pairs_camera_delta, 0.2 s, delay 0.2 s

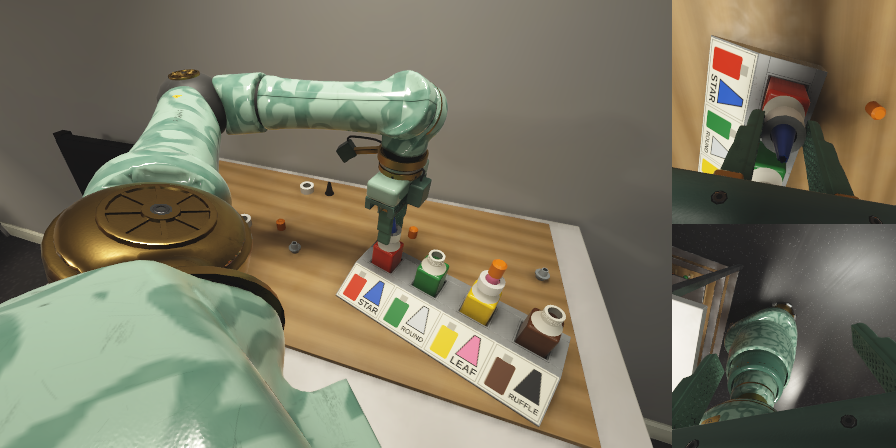R 404 330 -23, 0 74 67, 24 65 -72, 110. L 93 9 544, 0 74 67, 59 -54 60, 34. Base. Head 63 42. Camera 498, 0 -74 -67

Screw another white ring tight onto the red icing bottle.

R: position x=+0 y=+0 z=+0 | L: position x=-1 y=+0 z=+0 grip=+10 | base forward=+0 left=+0 turn_left=+0.0
